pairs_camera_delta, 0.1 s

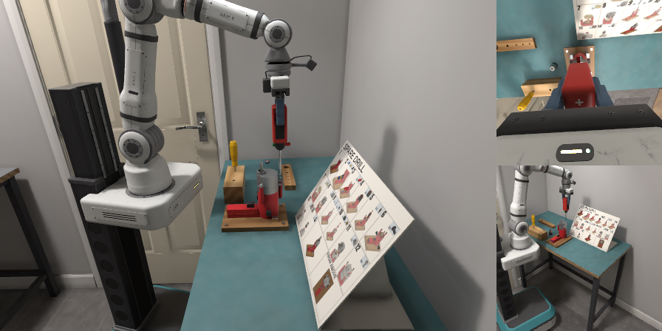R 90 -135 870, 6 92 39, -2 40 -92, 42. Camera 564, -5 -92 -39

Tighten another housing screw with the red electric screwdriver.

position x=+0 y=+0 z=+0 rotation rx=+0.0 ry=+0.0 rz=-0.1 grip=-14
